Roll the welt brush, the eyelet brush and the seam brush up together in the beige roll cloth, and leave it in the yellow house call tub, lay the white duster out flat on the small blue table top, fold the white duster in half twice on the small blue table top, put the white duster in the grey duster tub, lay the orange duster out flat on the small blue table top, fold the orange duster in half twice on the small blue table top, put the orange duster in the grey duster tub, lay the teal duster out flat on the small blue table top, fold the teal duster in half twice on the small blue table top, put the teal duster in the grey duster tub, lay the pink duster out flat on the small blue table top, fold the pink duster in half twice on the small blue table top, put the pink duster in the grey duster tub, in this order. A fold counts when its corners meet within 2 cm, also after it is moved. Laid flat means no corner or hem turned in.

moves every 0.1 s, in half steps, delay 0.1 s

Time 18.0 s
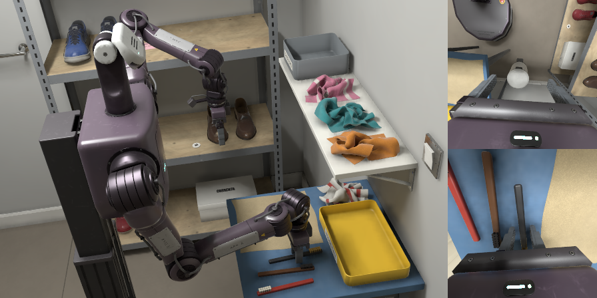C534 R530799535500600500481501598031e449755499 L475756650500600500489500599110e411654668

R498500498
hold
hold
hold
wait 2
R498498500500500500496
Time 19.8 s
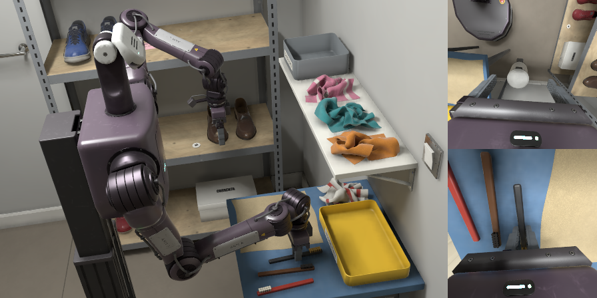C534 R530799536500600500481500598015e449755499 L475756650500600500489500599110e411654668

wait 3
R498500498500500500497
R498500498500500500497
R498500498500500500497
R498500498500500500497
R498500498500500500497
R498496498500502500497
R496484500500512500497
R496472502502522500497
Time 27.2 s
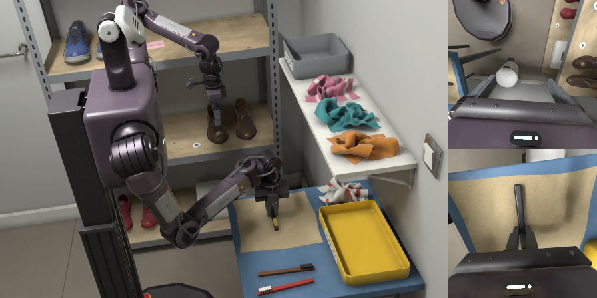C534 R515798585500600500600500509013e446755529 L471756682500600500489500599110e407654700

R498498498500500500500
hold
hold
hold
hold
hold
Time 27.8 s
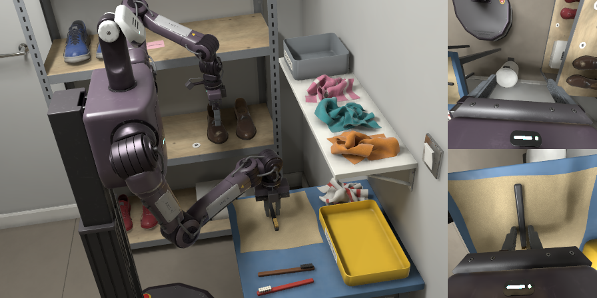C534 R515798585500600500600500510024e446755529 L471756682500600500489500599110e407654700

R498482496
R497464492500500498503
R498468482500498498500
R497480471498494496500
R499488458499488492500
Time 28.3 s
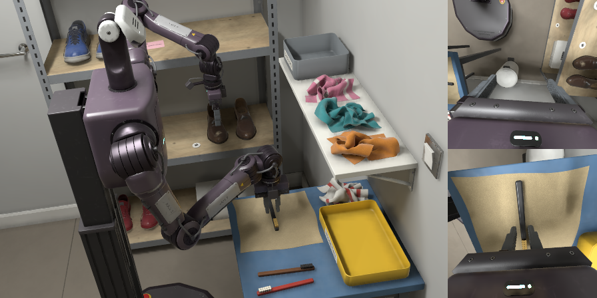C534 R515792582502600500599498512024e447755526 L471756682500600500489500599110e407654700

R501490444499480490505
R502492432497474488500
R505492426496470483500
R503494426496468483500
R502496428498468486500
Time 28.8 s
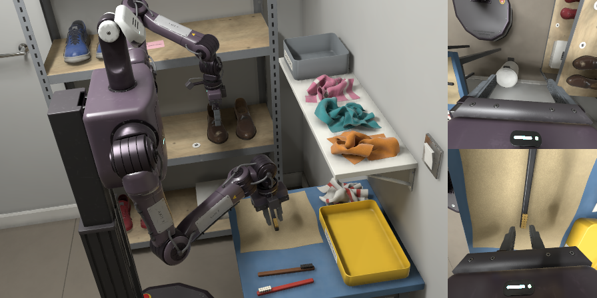C534 R516790563515599499592486536029e437757513 L471756682500600500489500599110e407654700

R504496430497468488500
R504496430495468487503
R502496432495468489500
R501496438495470491500
R500498462497482494500
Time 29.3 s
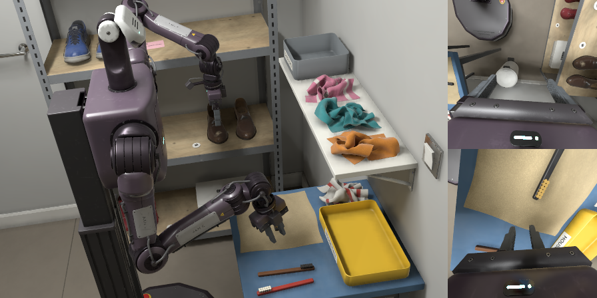C534 R517789545525597503575479563032e422757510 L471756682500600500489500599110e408654700

Re499498492
hold
R500500498e516500484
R500500486498494500500
R500498464494480497500
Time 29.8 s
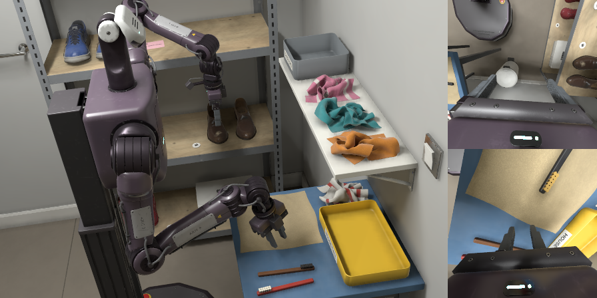C534 R518789543526596502572479566032e423757508 L471756682500600500489500599110e408654700

R500498448493470495500
R499500443492466497500
R500500446492466499500
R502500450490466499500
R500502452490466499500
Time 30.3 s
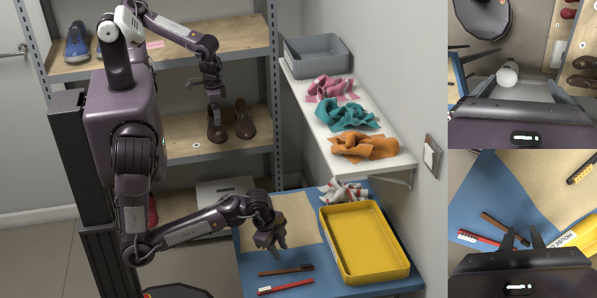C534 R518789529527596504547483587032e416757518 L471756682500600500489500599110e408654700

R500504452490468501500
R499504454490468501500
R499504454490466501500
R499504456490466501500
R501506460490468499500
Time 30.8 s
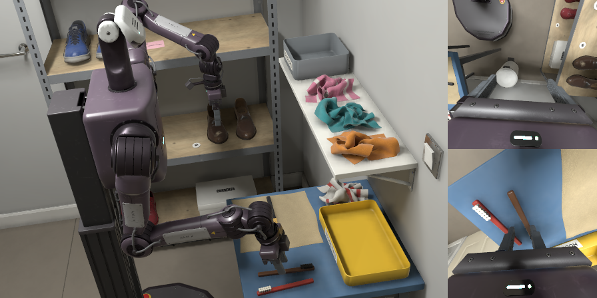C534 R519790516526597504517492598032e417757526 L471756682500600500489500599110e408654700

R500506462490468499500
R500506466490470501500
R499508472492474501500
R498508480494480501500
R500512486496482502500
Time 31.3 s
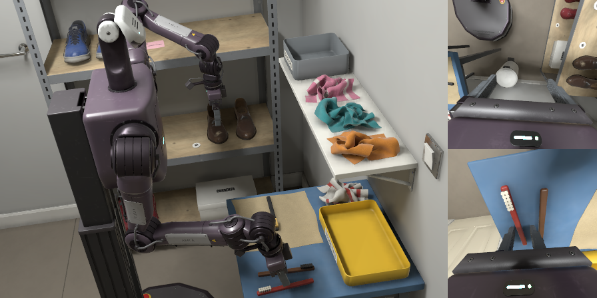C534 R519793508524597503490500600032e420757529 L471756682500600500489500599110e408654700

R499520488498484504500
R499522492500488504497
R499520494500492504500
R498514496500494504500
hold
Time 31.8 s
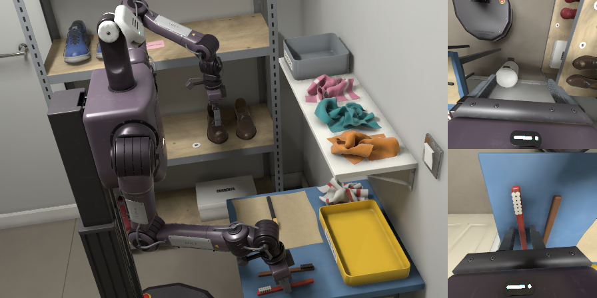C534 R519798507520598504479500598029e422757530 L471756682500600500489500599110e407654700

hold
hold
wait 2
R498500498502500498496
hold
R500500498
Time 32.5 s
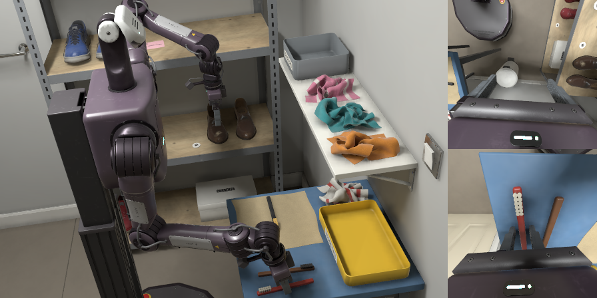C534 R519798506521598505479500598029e423757531 L471756682500600500489500599110e407654700

hold
R498500498500500500496
hold
R498498498500500500496
hold
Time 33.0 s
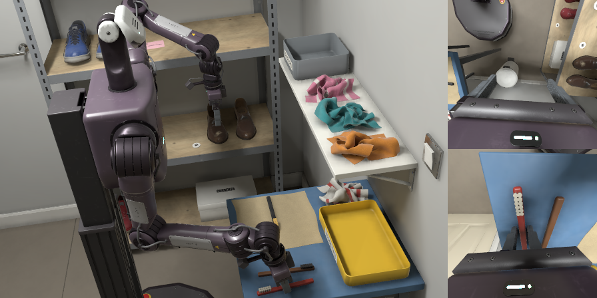C534 R519798506521598505479500598017e423757530 L471756682500600500489500599110e407654700

R500500500500500500496
hold
R498500498500500500496
hold
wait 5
R498484500502510498500
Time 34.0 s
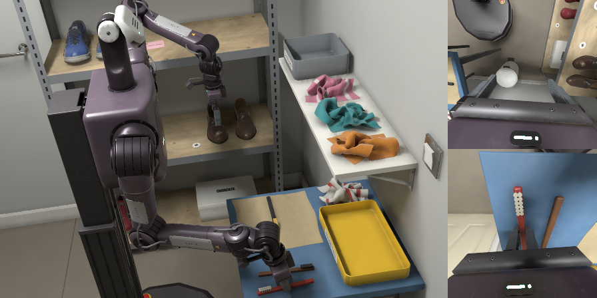C534 R519798506521598504479500598013e423757530 L471756682500600500489500599110e407654700

R500470502502518498500
R499470508500522498500
R497480512500526498500
R495486522500530498500
R494486532500532498500
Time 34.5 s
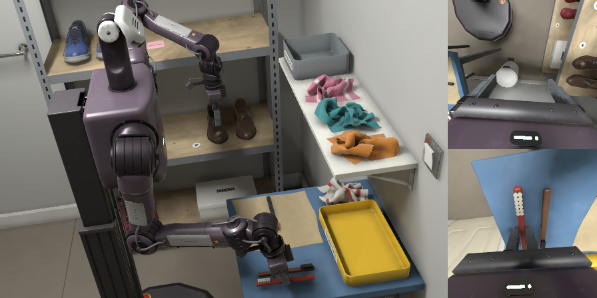C534 R519792509523597501499500600013e419757524 L471756682500600500489500599110e407654700

R493490539500534498500
R492490547500536500500
R490492553502536500500
R489494555502536498500
R491494559502536498500
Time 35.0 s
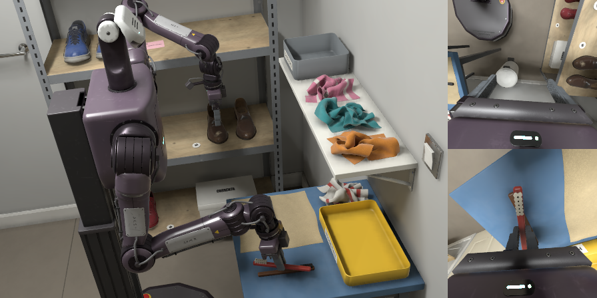C534 R517790522522597492532500595013e419756506 L471756682500600500489500599110e408654700

R489494559502536500500
R489496559502536500500
R489496559500536500500
R489496559500538500500
R489498559502538500500
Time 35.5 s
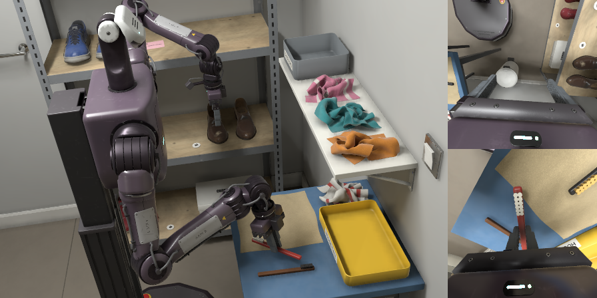C534 R515788539519597484563500578013e434754496 L471756682500600500489500599110e408654700

R489500559504536500500
R489500561502536500500
R489502563502536500500
R490502565504536500500
R490502565504536500500
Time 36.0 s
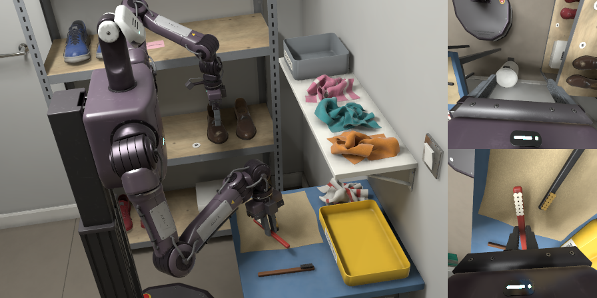C534 R512789556512597480586500551013e448753503 L471756682500600500489500599110e407654700

R488504565504536500500
R488506567504536500500
R488506567502536500500
R489506561502530500500
R492508551502524500500
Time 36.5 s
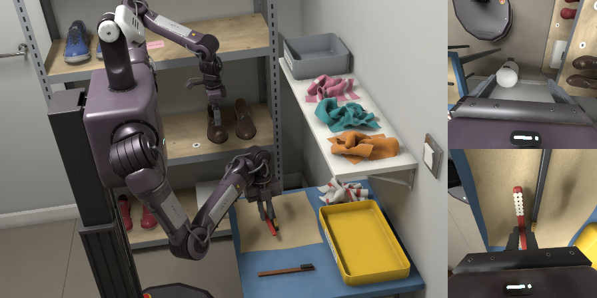C534 R509791575505598479598500519013e456752517 L471756682500600500489500599110e407654700

R494510538502516500500
R495512524
R497516512502502500500
R497520508
R497518506
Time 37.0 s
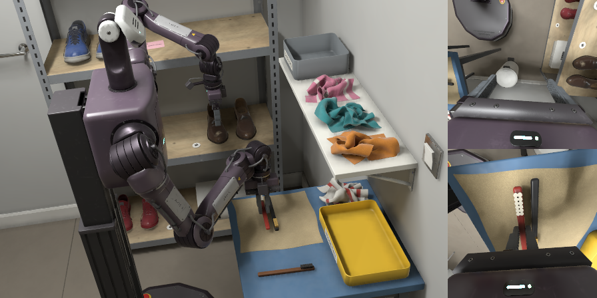C534 R508795584502598479600500509013e456752523 L471756682500600500489500599110e407654700

R498514504
hold
hold
hold
R496500496500500500510
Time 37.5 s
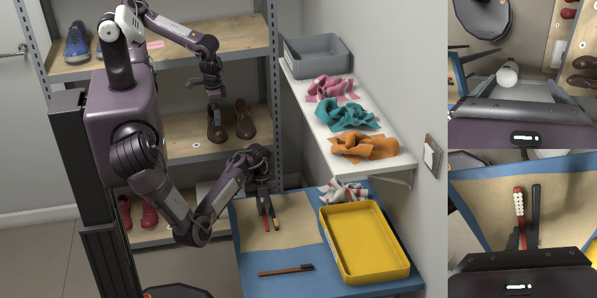C534 R508797585502598480600500509013e456752524 L471756682500600500489500599110e407654700

R496500496500498500506
hold
hold
hold
hold
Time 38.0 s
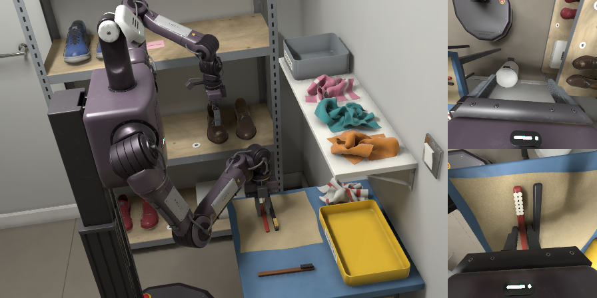C534 R508797584502598479599500510019e455753524 L471756682500600500489500599110e407654700

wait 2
R498484498
R498470498500502500500
R499468494
R501476488500498498503
R505482476502490496500
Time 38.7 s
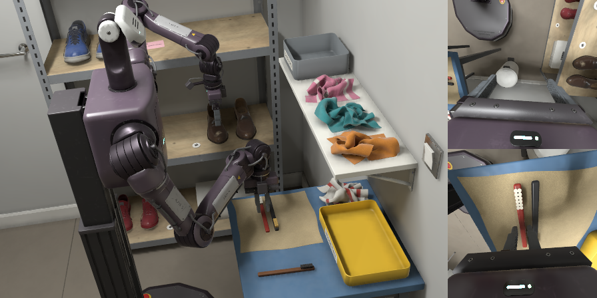C534 R508792583503598479600499510019e457752522 L471756682500600500489500599110e407654700

R507488461505482495505
R509492445507476493500
R510494435507470491506
R510494433507468491500
R510494433507468491500
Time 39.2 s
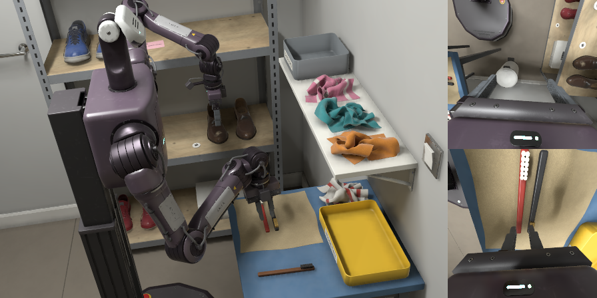C534 R511789569514598488594491533025e448754508 L471756682500600500489500599110e407654700

R512496435507468493500
R511498437507466493503
R511498437505466493500
R509496439503466492500
R509496443501466494500
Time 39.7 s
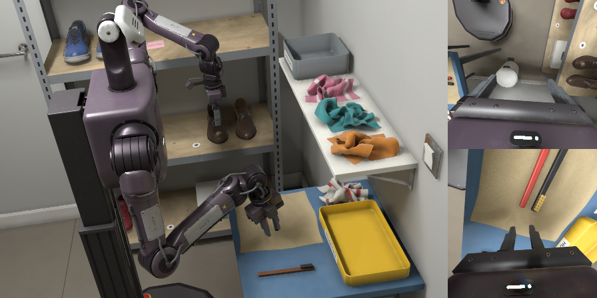C534 R514788552522597500578482561028e429756504 L471756682500600500489500599110e407654700

R508498447500466496500
R508500451498466496500
R508502453494466497503
R507502455492466499500
R507504457492466499500
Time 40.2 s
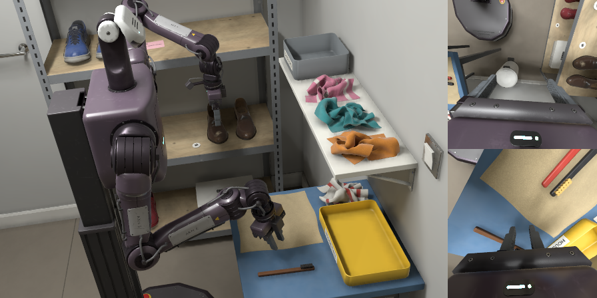C534 R517789538524597505553483583028e419757515 L471756682500600500489500599110e408654700

R505506460492466499500
R505506460490466499500
R506506462490466501500
R506506464490468501500
R506508466490468501500
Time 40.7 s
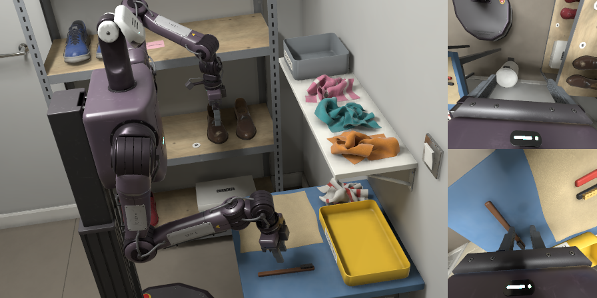C534 R519791528522597504524490597031e419758521 L471756682500600500489500599110e408654700

R506510468492470503500
R505510474492474503500
R504510480492476503500
R502516486493480505500
R501520490495484505497
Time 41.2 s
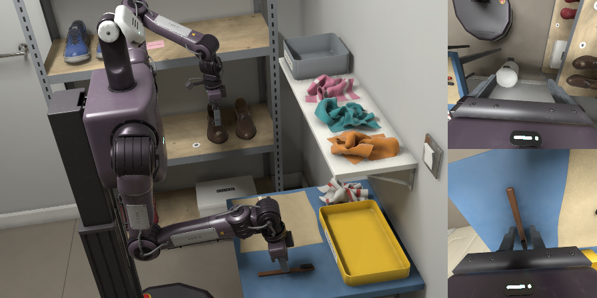C534 R520794522518598502499498600031e422758522 L471756682500600500489500599110e407654700

R501518494497488506500
R498516496497492506500
R498510496
R498502498500498500500
hold
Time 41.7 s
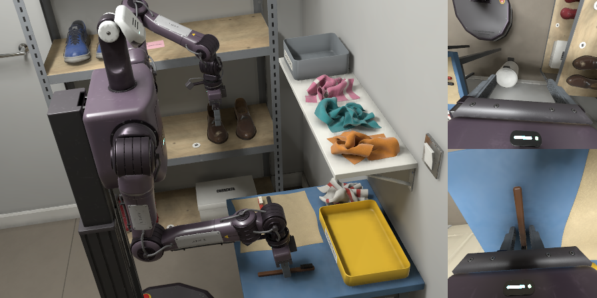C534 R521798521514599501492500600028e424758521 L471756682500600500489500599110e407654700

hold
R498500498
hold
hold
hold
R500498498500500500496
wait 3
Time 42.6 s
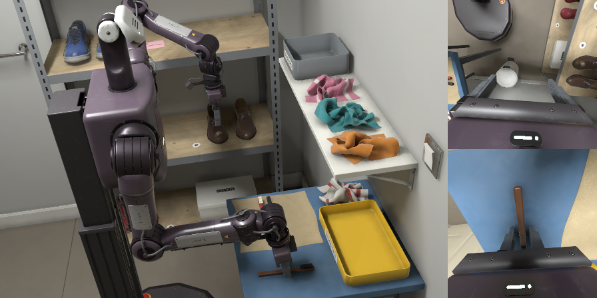C534 R521798521514599501492500600024e424758521 L471756682500600500489500599110e407654700

R500500498500500500496
hold
R498500500500500500496
hold
R498498498500500500496
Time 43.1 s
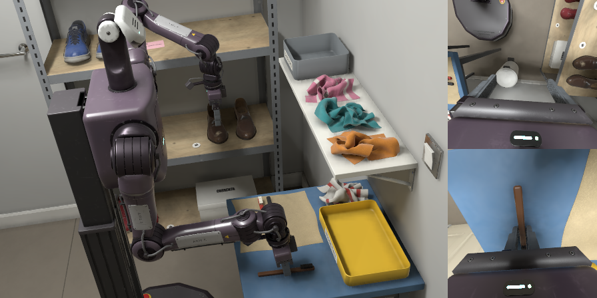C534 R521798521514599501492500600016e424758521 L471756682500600500489500599110e407654700

hold
R498500498500500500497
R498500498
R498500498502500500497
R498498498502500500497
R498498500500500500497
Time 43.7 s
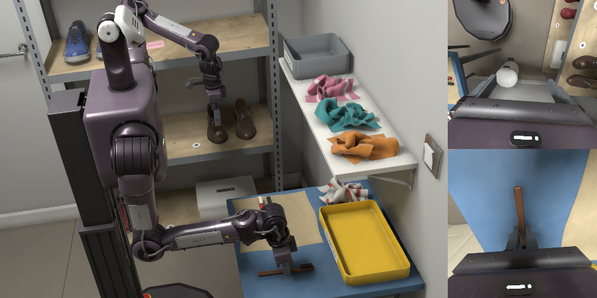C534 R521798521514599502492500600013e424758522 L471756682500600500489500599110e407654700

R498500500500500500497
R498500498500500500497
R498498498500500500497
R498498498500500500506
hold
R500500498
hold
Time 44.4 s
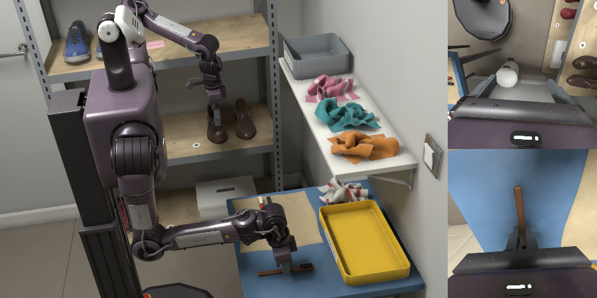C534 R521798521514599501492500600013e424758521 L471756682500600500489500599110e407654700

Re503500506
hold
Re507500513
R498492498500504498500
R498478502501512494500
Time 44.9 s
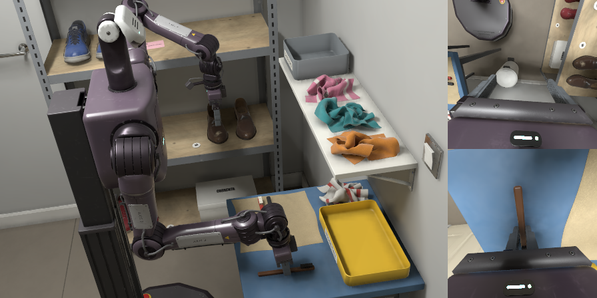C534 R521798521514599501492500600013e425758523 L471756682500600500489500599110e407654700

R498470504501518494500
R497472508501524494500
R497480512500528496500
R496486518500530498500e503500472
R495486526500532498500e507498471
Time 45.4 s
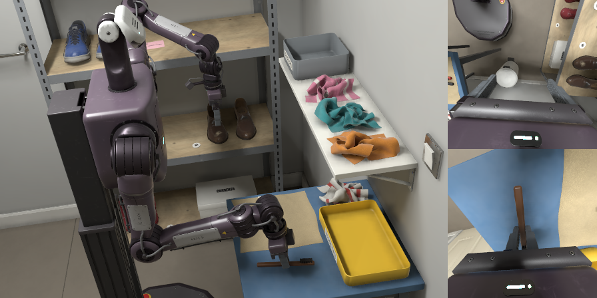C534 R521791524518598497514500599013e423758518 L471756682500600500489500599110e407654700

R492486533500534498500e512498465
R492488537500536498500e516498464
R491490539500536498500e524498467
R491492539500536500500e529496473
R493494541500536500500e533496480
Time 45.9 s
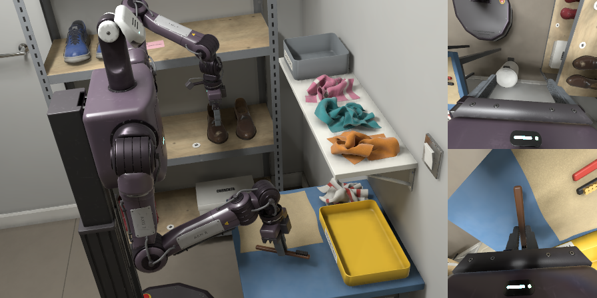C534 R519788534518598490546501589013e428757508 L471756682500600500489500599110e407654700

R491496545500536498500e534496486
R491496545502536498500e535498492
R490496547502536500500e536498504
R490498551502536500500e535498514
R491500557504536500500
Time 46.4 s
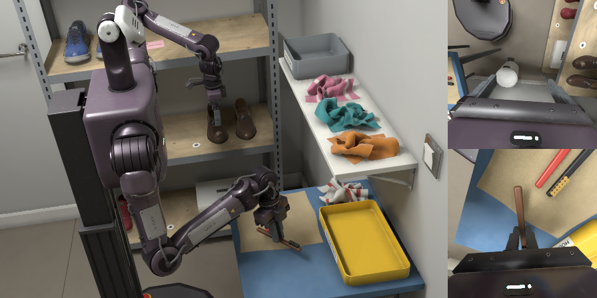C534 R517787547514598484573500568013e438756507 L471756682500600500489500599110e407654700

R491500561504536500500
R488500565504536500500
R488500567506534501500
R488500569506534503500
R488502571504536502500
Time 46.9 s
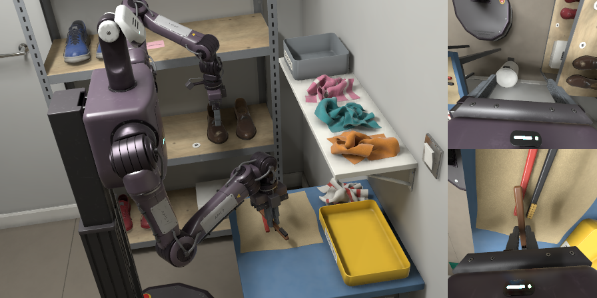C534 R514788565507598484592499539013e447755515 L471756682500600500489500599110e407654700

R490502571504534500500
R490502565506530501500
R490502551506524501500
R492504533502514500500
R496506518502506500500
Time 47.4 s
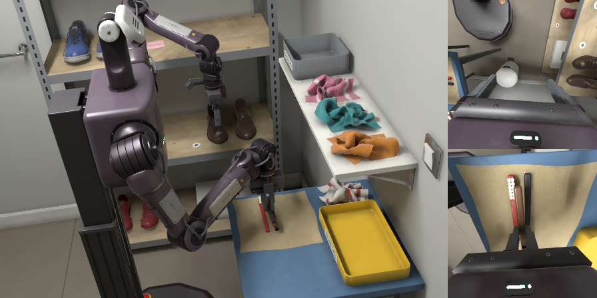C534 R512789583502599486599500512013e452753525 L471756682500600500489500599110e407654700

R497512508
R498518502500502500500
R498522502
R498520502
R498514500
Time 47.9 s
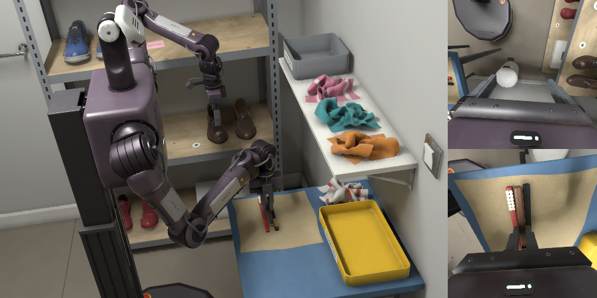C534 R512794585501599486600500510013e452754526 L471756682500600500489500599110e407654700

R498508498
R498504498
hold
hold
R498496498500500500510
R498496498500498500511
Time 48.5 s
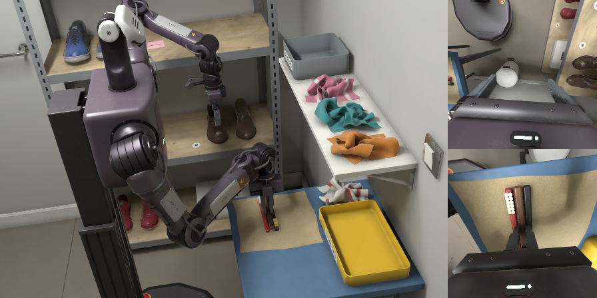C534 R512795585501599486600500510013e451754527 L471756682500600500489500599110e407654700

hold
hold
hold
hold
hold
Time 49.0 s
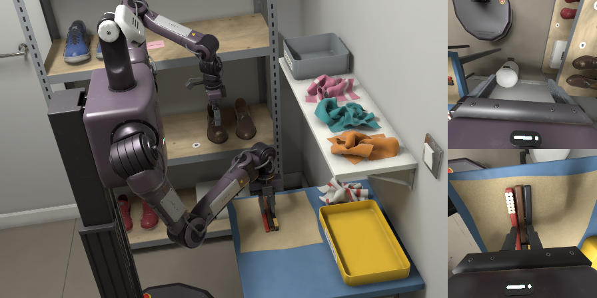C534 R512795585501599486599500511024e451754527 L471756682500600500489500599110e407654700

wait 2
R494482497502502500503
R489470495502502500504
R475476489504500500500
R460490483506500501505
R436500476512502499500
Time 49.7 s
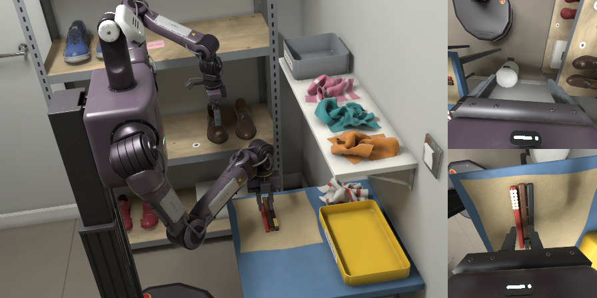C534 R508791584501599488600500510029e448755523 L471756682500600500489500599110e407654700

R421506471518502502500
R433510472516500502500
R456512481510500501500
R475518489
R489522493
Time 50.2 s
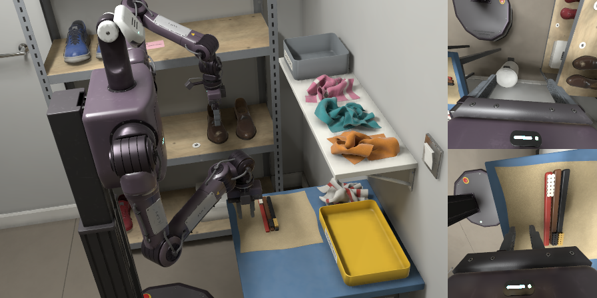C534 R492793578500600500600500509029e432758514 L471756682500600500489500599110e408654700

R493522495
R495516495
hold
R498502498
hold
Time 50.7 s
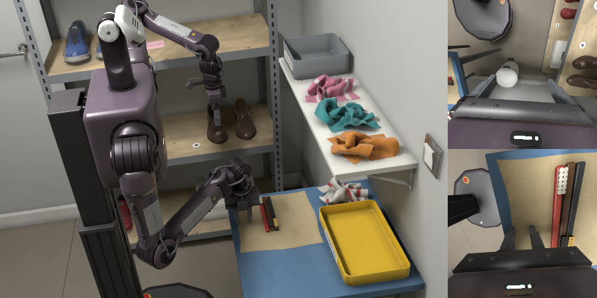C534 R491797577500600500600500509029e430758513 L471756682500600500489500599110e408654700

hold
hold
R498502498
R498504498500498498500
R498504498
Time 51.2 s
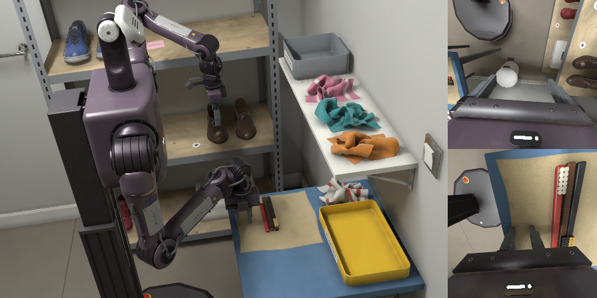C534 R491798577500600500600500509029e430758513 L471756682500600500489500599110e408654700

R498504498
R498504498
R498504498500500500497
hold
R498504498500500500493
R500504498
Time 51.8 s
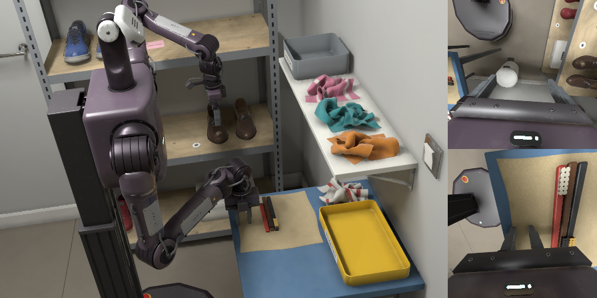C534 R491798577500600500600500510022e430758513 L471756682500600500489500599110e408654700

R502504498500500500495
hold
R502504498500500500497
R504504498
R504502498500500498495
